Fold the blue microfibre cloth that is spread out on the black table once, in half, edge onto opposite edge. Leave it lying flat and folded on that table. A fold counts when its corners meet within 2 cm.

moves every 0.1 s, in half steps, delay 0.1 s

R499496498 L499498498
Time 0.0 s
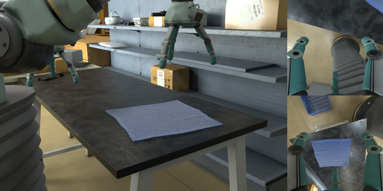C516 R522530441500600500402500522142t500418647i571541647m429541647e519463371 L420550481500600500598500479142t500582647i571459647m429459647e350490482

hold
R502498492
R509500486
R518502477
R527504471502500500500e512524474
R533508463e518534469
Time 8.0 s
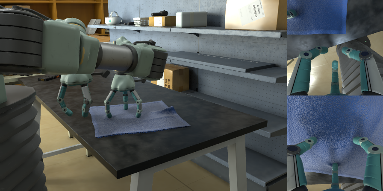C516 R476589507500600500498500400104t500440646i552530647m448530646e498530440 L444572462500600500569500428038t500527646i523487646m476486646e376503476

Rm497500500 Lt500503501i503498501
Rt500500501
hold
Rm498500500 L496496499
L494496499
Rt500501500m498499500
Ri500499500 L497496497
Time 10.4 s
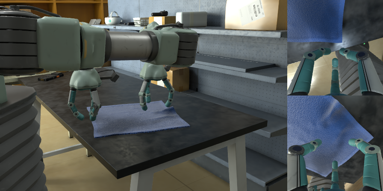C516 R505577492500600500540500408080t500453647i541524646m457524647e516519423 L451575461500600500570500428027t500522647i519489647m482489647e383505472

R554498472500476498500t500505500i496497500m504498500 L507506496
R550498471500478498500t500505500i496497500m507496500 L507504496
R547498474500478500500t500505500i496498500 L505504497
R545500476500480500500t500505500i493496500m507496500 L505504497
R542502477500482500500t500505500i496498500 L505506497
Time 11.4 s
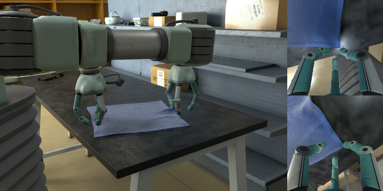C516 R527578482500600500567500426047t500468647i527516647m473516647e523517411 L455579460500600500570500429027t500522647i519489647m481489647e386508470

R517508488500494500500t500505500i496498500m505497500 L500504498
R514508491500496500500t500505500i496498500m505497500 L500504498
R508508494t500505500i496498500m504498500 L499504498
R505506495500498500500t500504499i496497499m505497499 L499504498
Rt500511496i487492494m514492494
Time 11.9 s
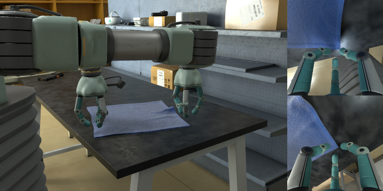C516 R532581480500600500570500429032t500476647i521512647m479512647e524517409 L456581460500600500571501429027t500522647i519489647m481489647e387509470

Rt500503499i496498499m504498499
Rt500498501i501501501m497502501
Rm493504503
hold
R496498499i502501501 L496498499
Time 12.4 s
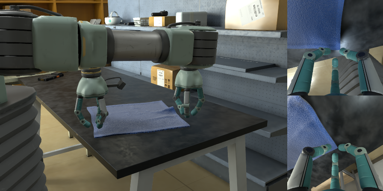C516 R532581479500600500571500429024t500479646i517510646m483510646e524518409 L456581460500600500571501429027t500522647i519489647m481489647e387509470

R494506499 L494506499
R492516498e495522505 L494518499
R492528498e494526507 L494530499
R492536498 L494536501
R494534499 L494532499
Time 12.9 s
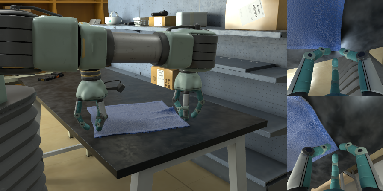C516 R532584479500600500571500429027t500478647i519511647m481511647e524520409 L455584460500600500571501429027t500522647i519489647m481489647e387511470

R494524499 L496524499
R497512497 L496512499
hold
hold
L499504498498500500500
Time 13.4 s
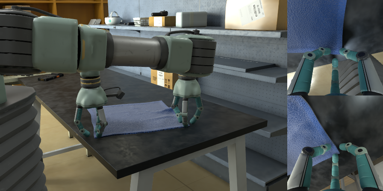C516 R531589479500600500571501429027t500479646i519511647m482511646e523523409 L455589460500600501571501429027t500522646i519489646m481489647e387515470

hold
Rt500498501m498500501
Rt500502501i497498500m502498501 Lt500497501i498501501m503501500
R497504497t500509496i487492493m512492494 L499502498t500490496i488507494m514508493
R495504497t500521490i474485483m525485484 L500504500t500479490i474515484m527515483
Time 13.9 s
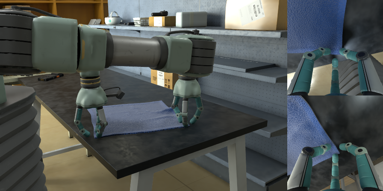C516 R531589479499600500571501429026t500479646i519511647m482511646e523523409 L455589460500600500571500429027t500521646i518489646m482489647e387515470

R495504497t500529481i465480471m534480471 L502504500t500471481i465521471m535520470
R495500497t500522486i474486479m527485478 Lt500478486i473515478m526515478
R493498494t500520487i478490483 L502496499
L502496499m523512481
R493498496t500520487i478490483m526485478 L504498499m523512480
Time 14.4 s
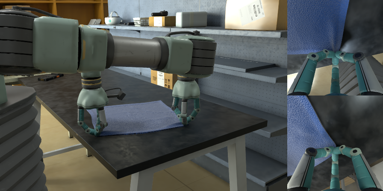C516 R530590479500600500571500429000t500490642i504500638m492504642e523523409 L456590460500600500571500429000t500509642i507496641m496499640e388515469

Lt500480487
R495498497t500521486i478490482m527485477 Li474515478
hold
Ri477490482 L498498500m523513480
hold
R497492497 L498492500
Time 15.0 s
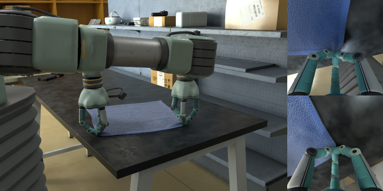C516 R529590479500600500571500429000t500490642i504500639m492504642e524523409 L457590460500600500571500429000t500509642i507496641m496499640e388515469

R497484497m527484476 L498484500
R496476499t500522486 L499476498m523513479
R498470500i477490481m528484476 L499472498e502490499
R498472500 L497474497t500479486e500494500
R499478498t500522485i477489480m528484475 L496480499
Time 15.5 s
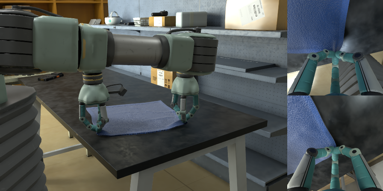C516 R529586479500600500571500429000t500491643i504500640m492505643e524521409 L457586460500600500571500429000t500509642i507497641m497499640e388513469

Ri476489480 L499490498
R498492500 Li473515477
L499496498
R496496499
hold
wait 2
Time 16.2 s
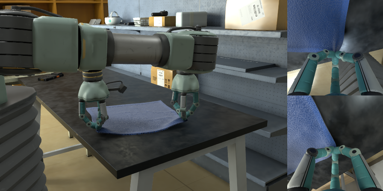C516 R529585479500600500571500429000t500491643i504500640m492505643e524520409 L457584460500600500571500429000t500509642i507496641m497499640e388512469

R501494488 L501496488499500496500
R504492476 L502494476498500491500
R508490459 L505490460497502487500
R510490449 L508488450495502485500
R512490441500502500500 L511488445494502482500
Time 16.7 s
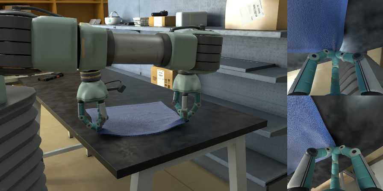C516 R531584473500600500571500429000t500491643i504500640m492505643e527520403 L458583454507600498570494429000t500509642i507496641m497499640e386514470

R513490444 L511490445492500482500
R511490451 L509492451493500484500
R507490463 L505492462495500486500
L501494478
hold
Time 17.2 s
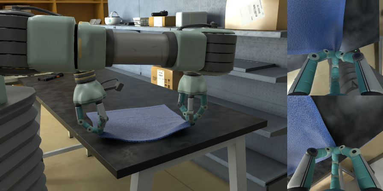C516 R533582464500600500570500429000t500491643i504500640m492505643e529519394 L461582445518598494569483429000t500509642i507497641m497499640e384517471

R499496498
L498498500
hold
hold
hold
R494488507 L494488509
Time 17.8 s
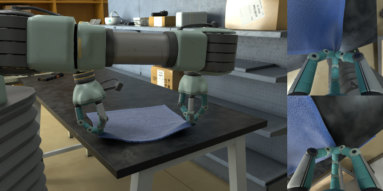C516 R533582463500600500570500429000t500491643i504500640m492505643e530518393 L461582444518598493569483429000t500509642i507497641m497499640e384517472

R492478519 L492478519501500502500
R488466532 L488466532
R484458541 L485458540501500504500
R481448553 L481450553501500504500
R479442565500500498500 L477444564503500505500
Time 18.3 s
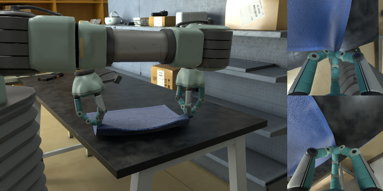C516 R532577469499600500570500429000t500491643i504500640m492505643e528517398 L459576450516599494569484429000t500509642i507497641m497499640e382513473

R476440577505500497500 L474442576503500507500
R470448585507500496500 L470448585504500507500
R468466591512500494500 L468466593504500509500e480474508
R467488595512500493500 L467490597504500509500
R470518594514500493500 L467518595502500509500
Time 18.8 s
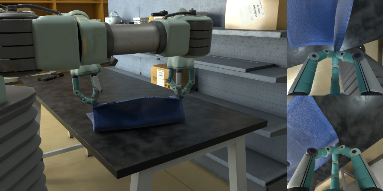C516 R525566491503600505570502429000t500491643i504500640m492505643e520512417 L452566472510599497570491429000t500509642i507497641m497499640e376503476

R471542588514500493500 L469540589502500509500
R473558582514500493500 L471558581503500507500
R473560578516500492500 L473564578504500507500
R475556572516498492500 L474560574505500505500
R476548568514498493500 L475550570505500505500
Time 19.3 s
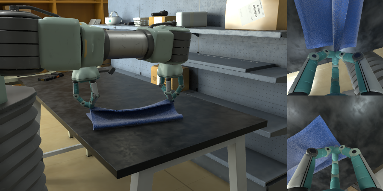C516 R520579511508598516570506429000t500491643i504500640m492505643e510520430 L446579492504600498570496429000t500509642i507497641m497499640e375509477

R478536560512500494500 L477536562503500505500
R479524553512500494500 L479524553503500505500
R484512541512500494500 L482514541
R487504530 L487506530503500503500
R492500517505500497500 L492502517
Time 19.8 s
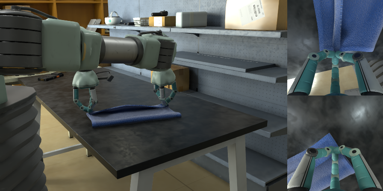C516 R516585523511596524571509430000t500491643i504500640m492505643e502524438 L442585504501600500570499429000t500509642i507497641m497499640e378513476

hold
hold
L497496497
hold
hold
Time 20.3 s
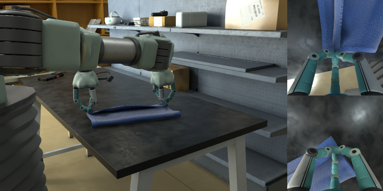C516 R516585524512596525571509430000t500491643i504500640m492505643e501524439 L442585505500600500570500429000t500509642i507497641m497499640e378513475

hold
R497496495
hold
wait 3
R497492497t500521486i478490482m527485477 L497494497t500481488i475514480m521512482
R497488497t500510494i489496493m515491489 L496490499t500484490i478512484m518510485
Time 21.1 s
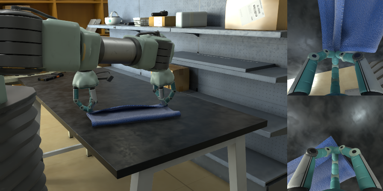C516 R516585524512596525571509430000t500491643i504500640m492505643e501524439 L442585505500600500570500429000t500509642i507497641m497499640e378513475

R496482499t500496502i506506504m498501501 L496484499t500490494i485508490m511506492
R496480499t500489504i514510507m490505504 L496480499t500502501i499500500m497498502
R496474501t500486503i517513507m488507504 L496476501t500512504i510493505m486491506
R496468501t500491502i512509504m490506503 L496470501i511493505m485490506
R496460501t500495500i506504501m494504501 L495462503t500513503i513492504m485490505
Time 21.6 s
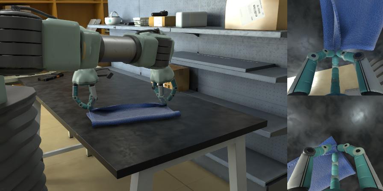C516 R516582524512596525571509430023t500479647i516509646m483509646e501523439 L442582505500600501570500429011t500516645i512494644m490495644e378511475

R496454501t500497500i504502500m496502500 L496454501t500505501i506496501m493496502
R495442497t500495500i505502500m495503500 L495444497t500507500i507496500m493496500
R494430490i504502500m497502500 L490432491t500502500i502498500m497498500
R489422479t500490500i509505500m491505500 L483424484t500510500i509495500m490494500
R483418469t500497500i503502500m497502500e521468480 L475418476t500503500i503498500m497498500
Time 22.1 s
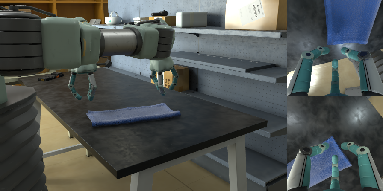C516 R515570524512596525571509430038t500473647i523513647m477514647e502516439 L441570505500600501570500429036t500526647i522487647m478487647e377504476

R477420458t500490500i509505500m491505500 L465422465t500510500i509495500m491495500
R475428449t500497500i503502500m497502500 L459428457t500502500i503499500m498499500
R474440445t500489500i510506500m490505500 L457440455t500510500i509495500m491495500
R473452448t500484500i514508500m486508500 L461452458t500516500i514492500m486492500
R479466460t500484500i515508500m485508500 L467468467t500518500i516491500m484491500
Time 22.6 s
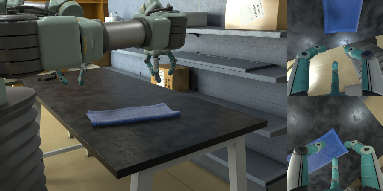C516 R510553513512596525571509430067t500458647i536521647m464520647e512508429 L432553497500600501570500429064t500541647i534480647m466480647e364490479

R484480472i510506500 L476480478e480496508
R492490484 L484490488
L494496492
hold
R497496497
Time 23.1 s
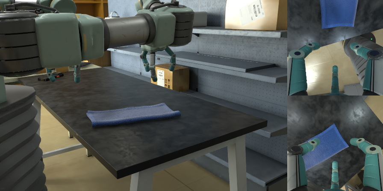C516 R508551510512596525571509430089t500448647i545526647m454526647e514506426 L429551494500600501570500429089t500553647i546474647m455474647e360489480

hold
hold
hold
hold
hold
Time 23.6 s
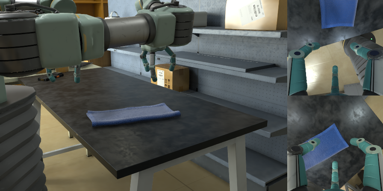C516 R508551509512596525571509430089t500448647i545526647m454526647e514506426 L429551494500600501570500429089t500553647i546474647m455474647e360489480

hold
hold
hold
hold
hold
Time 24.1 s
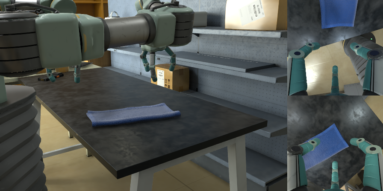C516 R508551509512596525571509430089t500448647i545526647m454526647e514506426 L430551494500600501570500429089t500553647i546474647m455474647e360489480

done
